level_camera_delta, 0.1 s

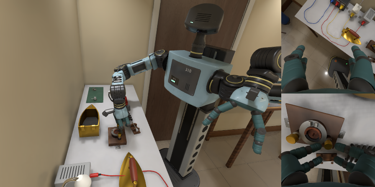R -49 544 637, 12 99 6, -43 0 90, 26, tips 19 -21 110, 19 21 109, -19 21 109, -19 -21 109. L 279 266 316, -32 90 -30, -74 -4 68, 112, tips 19 66 131, 19 -66 131, -19 -66 131, -19 66 131. Base. Camera 583, 4 46 89, 100 -10 0

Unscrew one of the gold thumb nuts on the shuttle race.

R500500500500500500493t500505500i500495500m500495500r500505500 L500500500 B500500500
